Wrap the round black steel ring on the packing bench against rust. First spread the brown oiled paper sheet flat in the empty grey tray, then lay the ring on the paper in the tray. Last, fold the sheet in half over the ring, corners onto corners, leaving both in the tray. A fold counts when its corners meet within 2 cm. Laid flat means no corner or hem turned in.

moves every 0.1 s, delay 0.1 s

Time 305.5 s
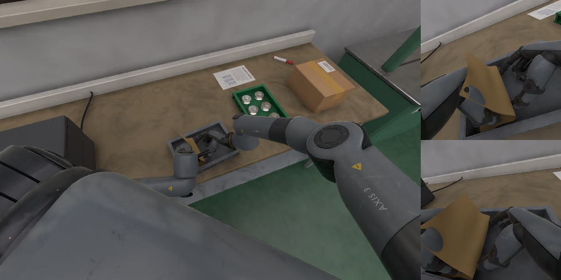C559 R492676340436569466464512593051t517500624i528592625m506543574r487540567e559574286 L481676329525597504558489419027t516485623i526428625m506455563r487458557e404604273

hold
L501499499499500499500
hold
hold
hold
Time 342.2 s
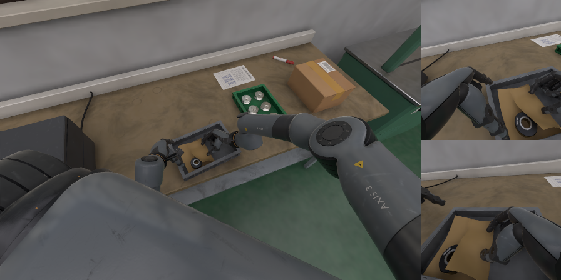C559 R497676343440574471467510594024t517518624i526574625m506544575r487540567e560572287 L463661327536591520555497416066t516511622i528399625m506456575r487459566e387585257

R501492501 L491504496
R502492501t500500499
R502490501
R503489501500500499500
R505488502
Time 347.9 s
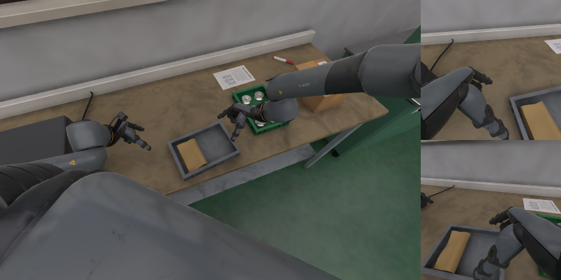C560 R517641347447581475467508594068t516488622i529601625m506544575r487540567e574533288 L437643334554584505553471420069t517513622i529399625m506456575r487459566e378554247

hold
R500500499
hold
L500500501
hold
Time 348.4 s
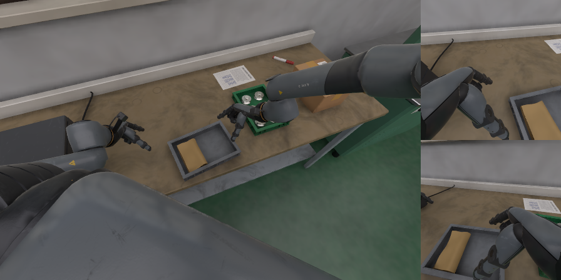C559 R517641347447581475467508594068t516488622i529601625m506544575r487540567e574533288 L437643334554584505553471420069t517513622i529399625m506456575r487459566e378554247

hold
hold
hold
hold
hold
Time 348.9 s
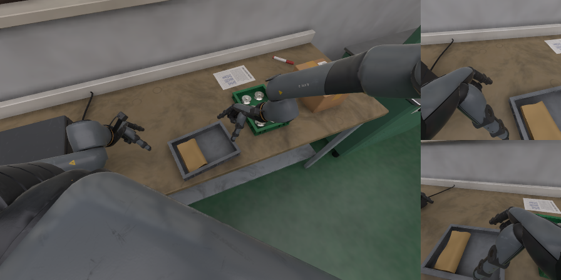C559 R517641347447581475467508594068t516488622i529601625m506544575r487540567e574533288 L437643335554584505553471420069t517513622i529399625m506456575r487459566e379554247

hold
hold
hold
hold
hold
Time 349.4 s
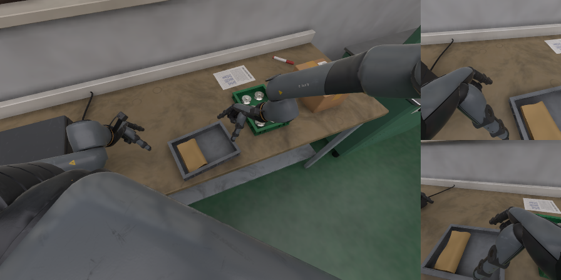C559 R517641347447581475467508594069t516488622i529601625m506544575r487540567e574533288 L437643335554584505553471420069t517513622i529399625m506456575r487459566e379554247

hold
hold
hold
hold
hold
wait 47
done
